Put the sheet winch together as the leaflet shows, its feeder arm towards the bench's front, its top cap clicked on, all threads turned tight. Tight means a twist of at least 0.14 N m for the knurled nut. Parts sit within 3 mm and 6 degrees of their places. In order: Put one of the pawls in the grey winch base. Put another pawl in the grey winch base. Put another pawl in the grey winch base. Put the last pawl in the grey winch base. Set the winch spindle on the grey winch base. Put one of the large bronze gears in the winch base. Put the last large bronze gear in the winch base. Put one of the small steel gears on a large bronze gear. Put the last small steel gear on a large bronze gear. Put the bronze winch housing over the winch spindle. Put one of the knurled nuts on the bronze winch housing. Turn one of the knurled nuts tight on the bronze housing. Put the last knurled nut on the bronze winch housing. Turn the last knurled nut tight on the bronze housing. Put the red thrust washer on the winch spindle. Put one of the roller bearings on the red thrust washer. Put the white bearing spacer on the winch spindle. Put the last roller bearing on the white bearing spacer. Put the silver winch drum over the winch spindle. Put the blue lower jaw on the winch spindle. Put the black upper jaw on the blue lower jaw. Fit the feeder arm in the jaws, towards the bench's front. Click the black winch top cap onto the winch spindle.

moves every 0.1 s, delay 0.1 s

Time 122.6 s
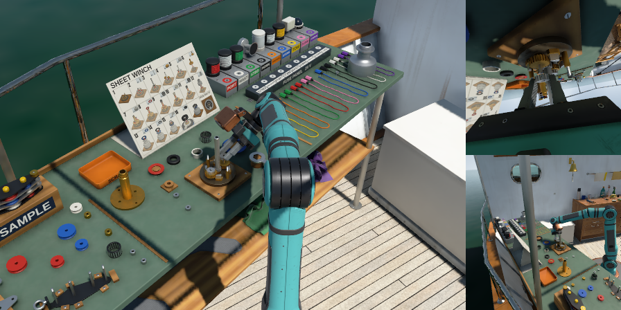C539 R490769577430561463547500412026

R500505499
R500509499
R500510499
R500510498
R500508499
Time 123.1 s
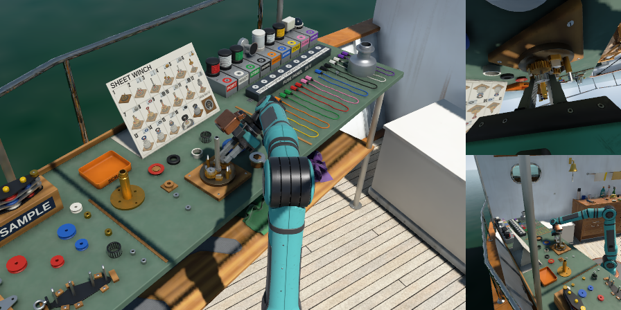C539 R490772577430561463547500412026

R500505499
hold
hold
hold
R500499498500500500510
R500499498500500500509
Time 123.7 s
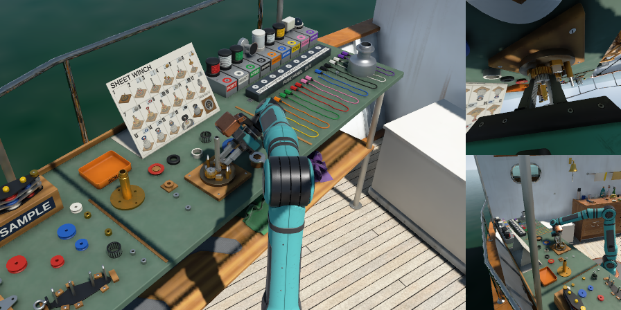C539 R490774577430561463547500412026

hold
hold
R499496499
R499483499
R500467499500500499512
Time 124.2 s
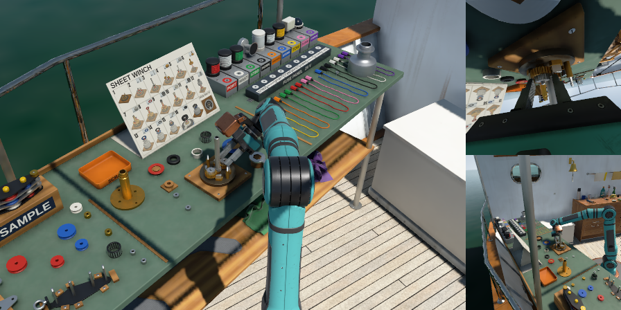C539 R490774577430561463547500412035

R500449499
R500438499501500498500
R499432499502500497500
R497433497503500496500
R484441492504500493500
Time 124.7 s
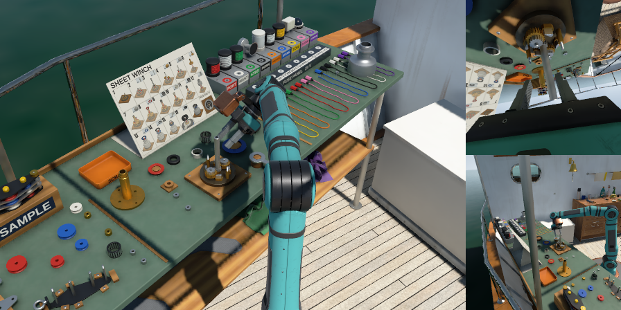C539 R490751577432564464547500412047

R469452486505500491500
R452470480507500488500
R444486477508500486500
R440496475509500485500
R440500475509500485500
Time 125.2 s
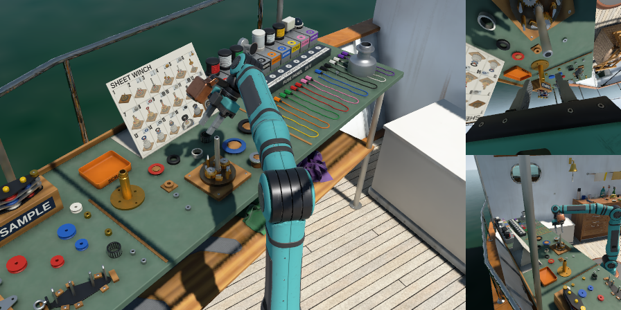C539 R476735572442576469547500412047

R440501475509500485500
R440501475509500485500
R440502476509500484500
R440501476509500485500
R440501476509500485500
